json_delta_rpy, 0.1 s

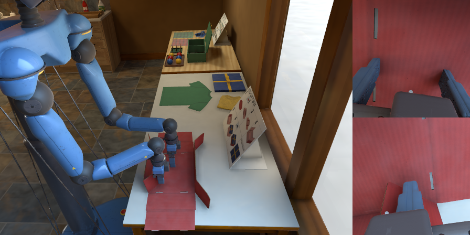R 417 -62 44, 0 0 -100, 1 -100 0, 0. L 462 121 15, 0 0 -100, 1 -100 0, 94. Base. Camera 593 -882 974, -8 82 -56, 100 5 -6

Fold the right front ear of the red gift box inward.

{"right": {"position": {"x": -4.7, "y": 5.1, "z": 0.3}}, "left": {"grip": 1.00}}
